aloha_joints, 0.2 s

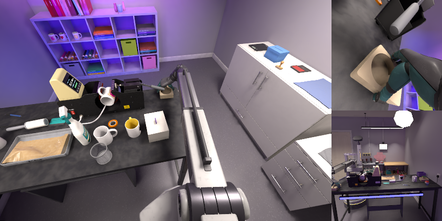R joints 17 86 307 39 -81 -106, 850 -123 30, 22 -4 -97, 17 98 0, 93, tips 15 -14 119, 21 109 117, 4 107 121, -12 106 119, -28 100 99. Torso joints 629. Base. Camera 29 146 757, 63 -21 -75, -32 -95 0
[0.294, 1.507, 0.307, 0.679, -1.413, -1.844, 1.00, 0.015, -0.014, 0.119, 0.021, 0.109, 0.117, 0.004, 0.107, 0.121, -0.012, 0.106, 0.119, -0.028, 0.100, 0.099, 0.629, 0.000, 0.000, 0.000]

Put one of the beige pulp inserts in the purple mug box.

[0.293, 1.511, 0.308, 0.679, -1.415, -1.840, 0.99, 0.015, -0.009, 0.120, 0.021, 0.101, 0.120, 0.004, 0.107, 0.121, -0.013, 0.104, 0.120, -0.028, 0.100, 0.100, 0.629, 0.000, 0.000, 0.000]
